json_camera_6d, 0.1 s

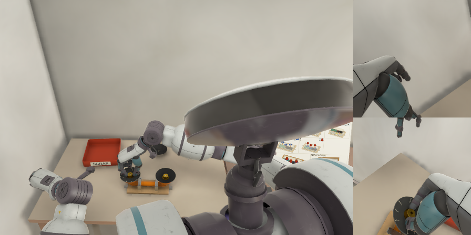R -214 256 1173, -3 82 57, -100 -1 -4, 8, tips 21 38 153, 24 78 155, 8 55 86. L -493 267 969, -38 49 78, 85 52 9, 72, tips 21 5 153, 22 -121 154, 8 -54 93. Base. Camera 980, 4 -82 -57
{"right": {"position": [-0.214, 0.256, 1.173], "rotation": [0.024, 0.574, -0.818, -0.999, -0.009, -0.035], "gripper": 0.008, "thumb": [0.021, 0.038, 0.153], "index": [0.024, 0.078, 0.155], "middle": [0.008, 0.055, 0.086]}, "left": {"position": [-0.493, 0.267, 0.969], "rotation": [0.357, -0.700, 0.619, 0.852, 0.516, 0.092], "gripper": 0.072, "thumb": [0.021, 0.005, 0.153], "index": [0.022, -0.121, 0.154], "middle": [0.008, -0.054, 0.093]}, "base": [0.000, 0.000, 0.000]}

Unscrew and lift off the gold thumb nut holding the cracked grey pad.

{"right": {"position": [-0.216, 0.257, 1.172], "rotation": [0.385, 0.530, -0.756, -0.922, 0.190, -0.336], "gripper": 0.000, "thumb": [0.022, 0.042, 0.151], "index": [0.024, 0.073, 0.154], "middle": [0.008, 0.055, 0.085]}, "left": {"position": [-0.493, 0.267, 0.968], "rotation": [0.357, -0.701, 0.617, 0.852, 0.515, 0.093], "gripper": 0.072, "thumb": [0.021, 0.005, 0.153], "index": [0.022, -0.121, 0.154], "middle": [0.008, -0.054, 0.093]}, "base": [0.000, 0.000, 0.000]}
